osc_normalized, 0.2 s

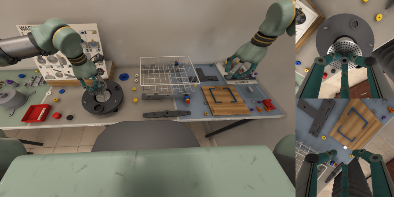R 439 -429 211, -3 -1 -100, -99 -12 3, 45, tips 0 -30 146, 26 16 146, -26 16 146. L 432 251 161, 0 1 -100, -17 -99 -1, 18, tips 0 17 146, 15 -9 146, -14 -8 146. Base. Camera 95 -3 558, 53 -2 -85, -4 -100 0

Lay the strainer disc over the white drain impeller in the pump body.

[0.000, 0.000, 0.000, 0.000, 0.000, 0.000, 0.37, 0.000, 0.000, 0.000, 0.000, 0.000, 0.000, 0.000, 0.000, 0.000, -0.002, -0.001, -0.007, 0.000, 0.000, 0.000, 0.97, 0.000, 0.000, 0.000, 0.000, 0.000, 0.000, 0.000, 0.000, 0.000, 0.000, 0.000, 0.000]
